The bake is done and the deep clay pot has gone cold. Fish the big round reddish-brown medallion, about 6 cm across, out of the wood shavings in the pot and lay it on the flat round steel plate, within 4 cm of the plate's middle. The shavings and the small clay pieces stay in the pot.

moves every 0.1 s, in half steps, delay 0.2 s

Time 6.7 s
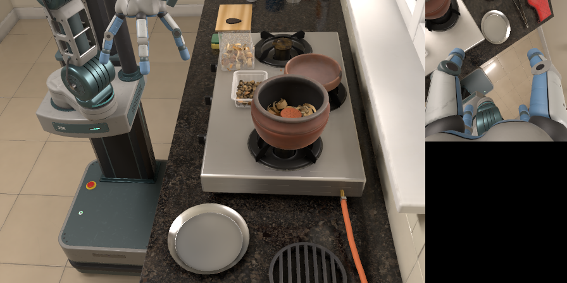C544 R454638459494595469401490486161t500407658i593500658m500593658r407500658e402608496

hold
Rt500508504i496500502m500496502r504500502
Rt500540511i480500508m500480508r520500508
Rt500574508i455500511m500455511r545500511
Rt500597489i444500509m500444509r556500509
Rt500583474i449500503m500449503r551500503
Rt500549477i469500499m500469499r531500499
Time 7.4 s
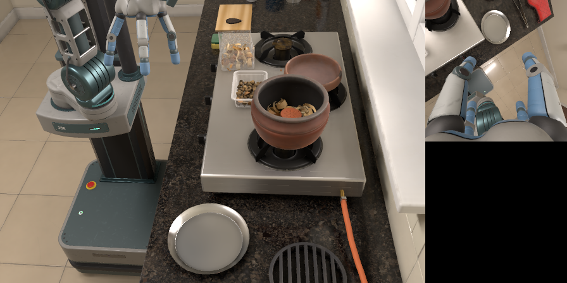C544 R454638459494595469401490486087t500460669i566500667m500566667r434500667e402608496

Ri486500498m500486498r514500498
Ri494500499m500494499r506500499
Ri498500500m500498500r499500500
Rt500491505m500508500r492500500
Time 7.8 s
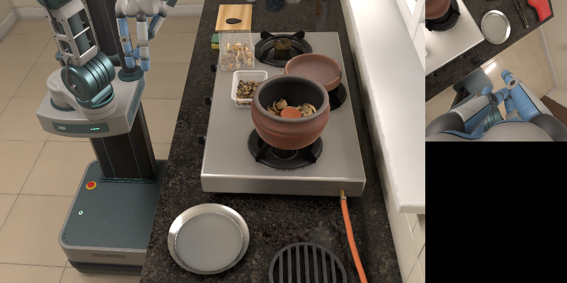C544 R454638459494595469401490486000t500521648i527500668m500533669r473500668e402608496

Rm500508500r492500500
Rt500491505m500508500r492500500
Rt500490504m500508500r492500500
Rt500490503m500508499r492500500
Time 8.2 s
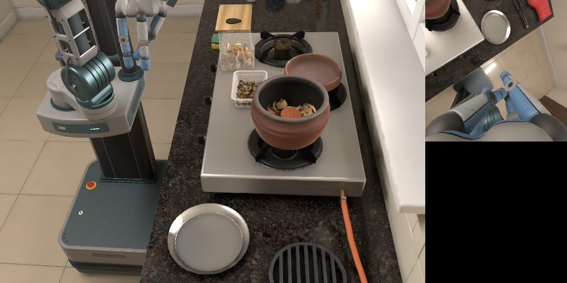C544 R454638459494595469401490486006t500514652i526500668m500540669r467500668e402608496

Rt500490503m500508499r492500499
Rt500499498m500508499r492500499
Rt500505494m500507499r493500499
Rt500507492m500507498r493500499
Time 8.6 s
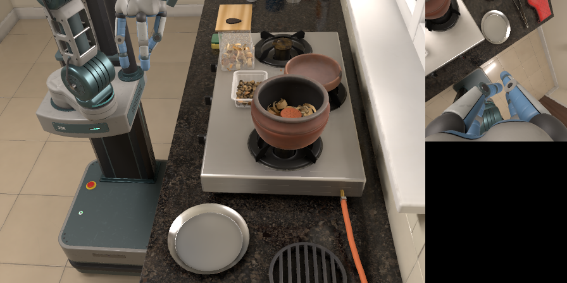C544 R454638459494595469401490486027t500503656i525500668m500549668r459500667e402608496

Rt500507492m500507498r493500498
Rt500507491m500507498r493500498
Rt500507490m500507498r493500498
Rt500506490m500507498r493500498
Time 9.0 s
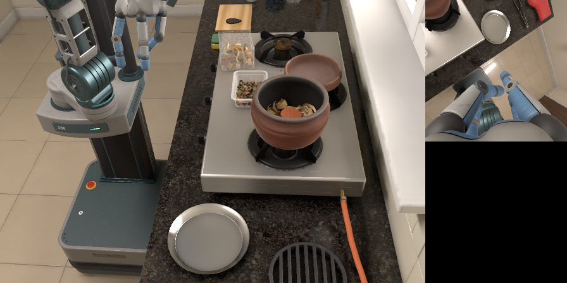C544 R454638459494595469401490486026t500512646i525500668m500557667r451500666e402608496

R500494500t500503494m500507497r493500498
R500480500m500503498r493500497e500482500
R500468500m500500498r493500497e500464500
R499464502m500496499r493500497e499458502
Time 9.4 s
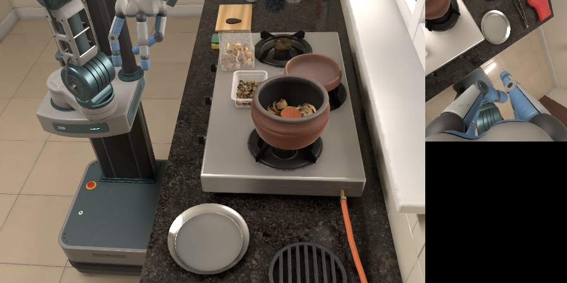C544 R454637459494595469401490486027t500519635i525500668m500565664r442500664e402607496

R497470500m500495499r497500497e500468500
Rm500494499r501500498
Rm500494499r504500498
Rm500494499r506500498
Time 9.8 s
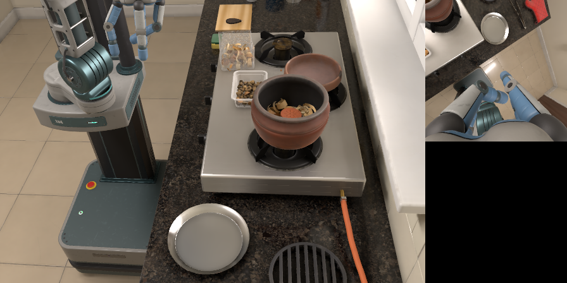C544 R454630460494595469401490486024t500519635i525500668m500561662r436500660e401600496

Rm500494498r506500498
Rm500494498
R503500500501502498500m500495498
R513502503502514491500m500494498
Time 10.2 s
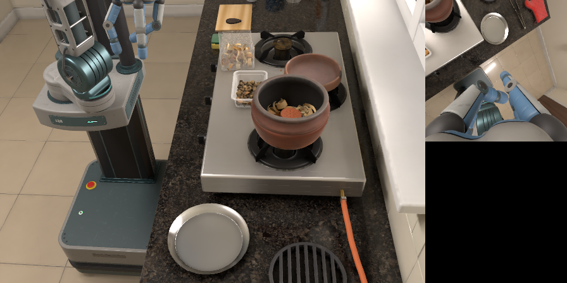C544 R454630459494595469401490486016t500519635i525500668m500554661r443500658e402601496

R527506508505530484500m500494498
R541508512510548475500
R553510514513562467500m500497499
R561512513516570464500
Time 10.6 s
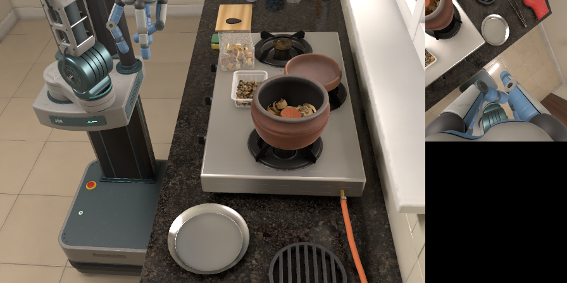C544 R458631461498596472400498502010t500519635i525500668m500547658r444500657e403601497

R567510512517576462500
R571508510519578464500
R571508507519580466500
R569508503520580468500
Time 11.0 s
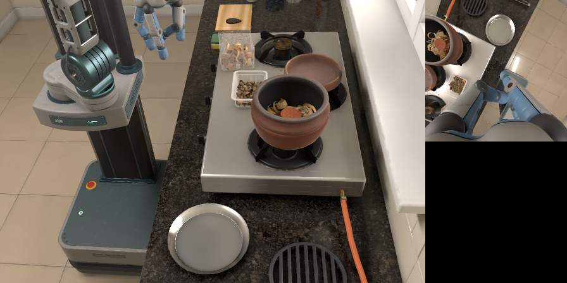C544 R472634464511598482418519553008t500519635i525500668m500545658r444500657e407601498

R568506501522580469500
R568504498524580470500
R568504495524580470500
R566506491525580471500
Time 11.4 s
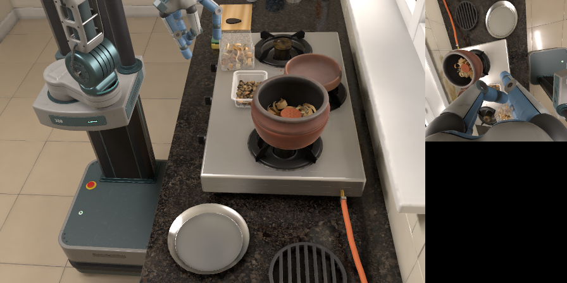C544 R488635464524596487467520592008t500519635i525500668m500545658r444500657e412601498

R564508490527580473500
R564510487530580472500
R563510488531580474500
R560512489530580475500
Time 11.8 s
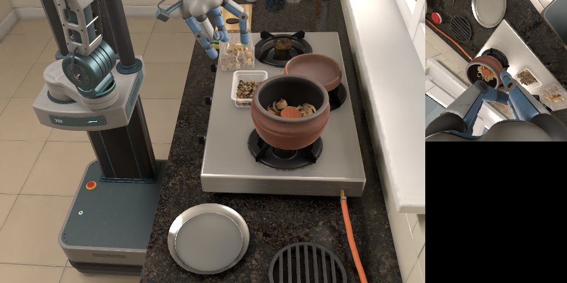C544 R502637462535593488528502596008t500519635i525500668m500545658r444500657e416602492

R560514489531580476500
R560520492531580476500
R556522488534580476500
R553526491533578478500
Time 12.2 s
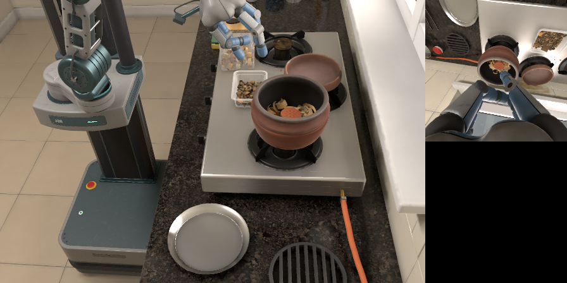C544 R516640460543589485575474561008t500519635i525500668m500545658r444500657e423604490

R552528495533574480500
R549532503532568482500
R542536505528560484500
R534536509524550489500
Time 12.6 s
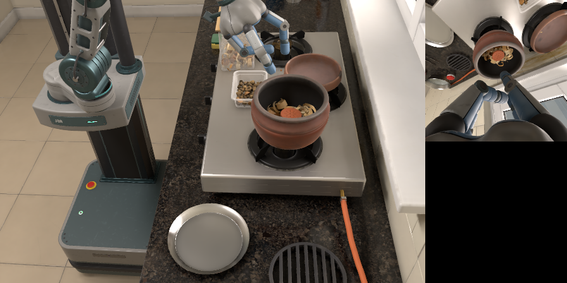C544 R527646458546587481588453503008t500519635i525500668m500545658r444500657e431606490

R530536514522542492500
R525532517518530496500
R516528515511520499500
R507516508506510499500
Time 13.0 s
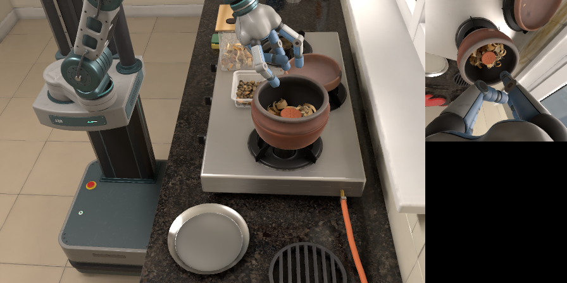C544 R535653460546587480579450464008t500519635i525500668m500545658r444500657e437609491

hold
R500498500
hold
R500502500
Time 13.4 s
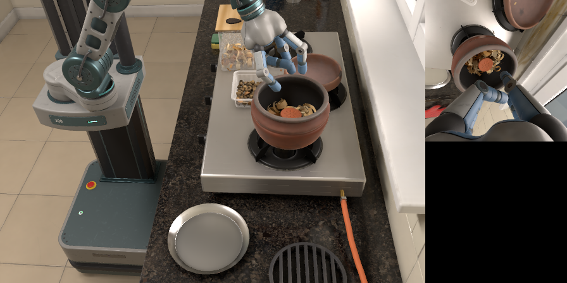C544 R536656462544587480576452457008t500519635i525500668m500545658r444500657e438610491

R504514498502500504500
R508526496504498508500
R514540496504498511500
R515548497504498514500
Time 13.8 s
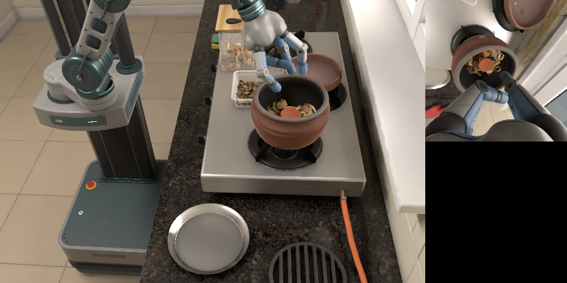C544 R537658462543588481577453456008t500519635i525500668m500545658r444500657e441611491

R517552498506498515500
R517554498506498515500
R514552498504498514500
R510546497504498511500
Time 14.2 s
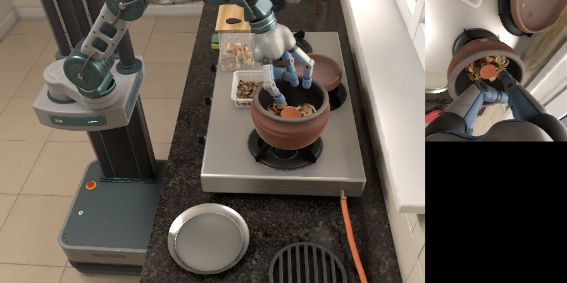C544 R540669461534593486582463456008t500519635i525500668m500545658r444500657e450618489

R508542496504498508500
R505536494502500507500
R502530497
R503524500
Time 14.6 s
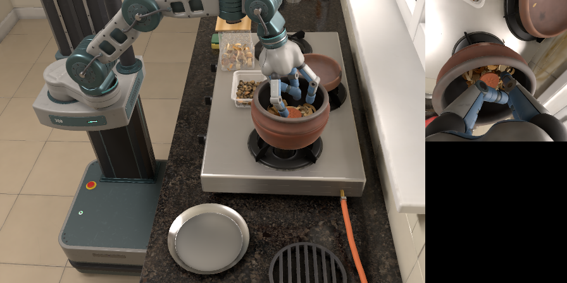C544 R542679461526596489585472456008t500519635i525500668m500545658r444500657e456624488

R500520497
R501514498
R500506500
hold
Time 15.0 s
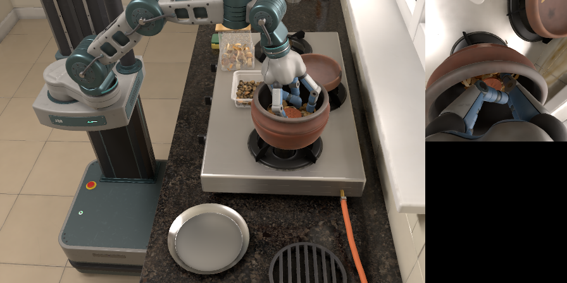C544 R542684460525596489585473456008t500519635i525500668m500545658r444500657e457625487

hold
R500500500
Rr511500500
Rr513500500
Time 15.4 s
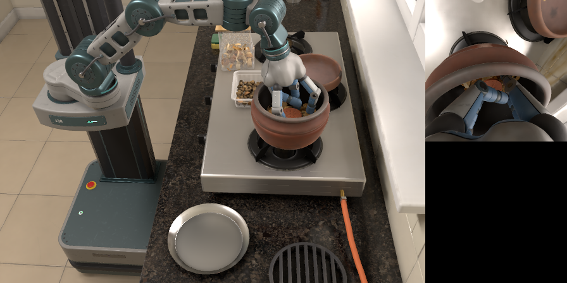C544 R542684460525596489585472456008t500519635i525500668m500545658r444500657e456625487

Rr513500500
hold
Rr505500500
Rr506500500
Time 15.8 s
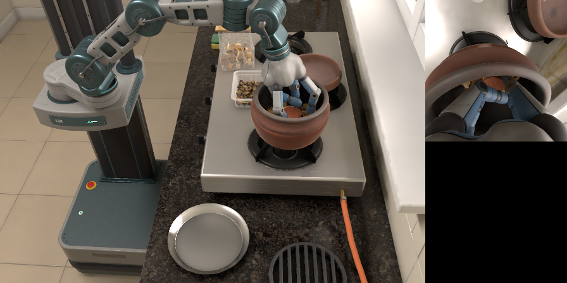C544 R542684460525596489585472456008t500519635i526500668m500545658r456500658e457625487

Rr508500499
Rr509500499
hold
Rr506500498
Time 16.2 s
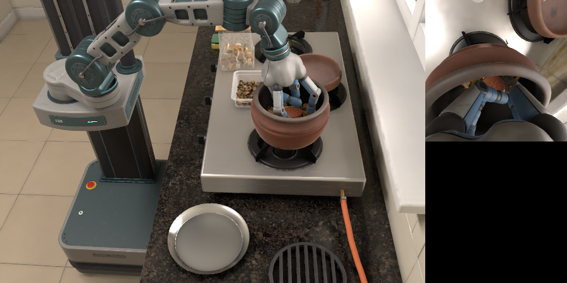C544 R542684460525596489585472456008t500519635i528500668m500545658r460500658e457625487

Rr504500498
hold
hold
hold
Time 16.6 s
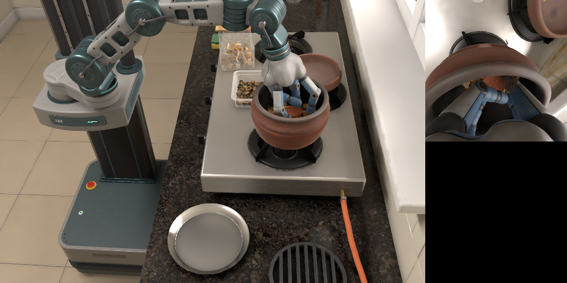C544 R542684460525596489585472456008t500519635i530500669m500545658r461500657e457625487

R497490500
R497478500
R494466501
R492460501500500497500
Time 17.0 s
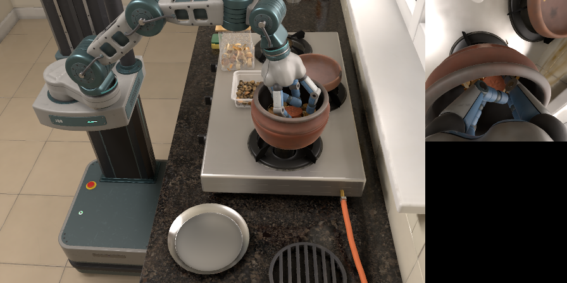C544 R542683460525596489585472456008t500519635i530500669m500545658r461500657e456624487

R488450503496500492500
R483442505494500488500
R481440508496500486500
R483446509496500486500
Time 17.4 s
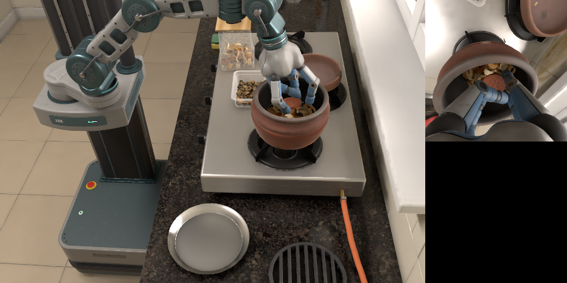C544 R540674461529595487584468457008t500519635i530500669m500545658r461500657e451619489

R483452505496500486500
R485456506496500489500e462480500
R486462504497500490500
R489470504496500492500
